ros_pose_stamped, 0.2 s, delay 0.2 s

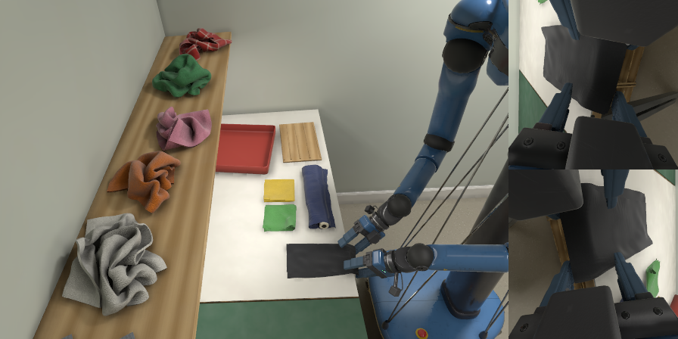R 410 46 762, 73 24 -64, 66 0 75, 60. L 409 135 763, 77 -23 -60, -62 0 -79, 60. Base. Camera 643 807 1855, 6 -73 -68, -100 -1 -8
right_pose: {position: {x: 0.4101, y: 0.0457, z: 0.7619}, orientation: {x: 0.604, y: 0.676, z: 0.367, w: 0.211}}
right_gripper: {position: 0.0598}
left_pose: {position: {x: 0.4088, y: 0.1348, z: 0.7626}, orientation: {x: -0.596, y: 0.667, z: -0.379, w: 0.235}}
left_gripper: {position: 0.0596}
base: {forward: 0.0000, left: 0.0000, turn_left: 0.000}

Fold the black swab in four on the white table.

right_pose: {position: {x: 0.4099, y: 0.0452, z: 0.7911}, orientation: {x: 0.602, y: 0.675, z: 0.369, w: 0.215}}
right_gripper: {position: 0.0448}
left_pose: {position: {x: 0.4089, y: 0.1347, z: 0.7901}, orientation: {x: -0.595, y: 0.666, z: -0.382, w: 0.237}}
left_gripper: {position: 0.0446}
base: {forward: -0.0001, left: 0.0000, turn_left: 0.000}
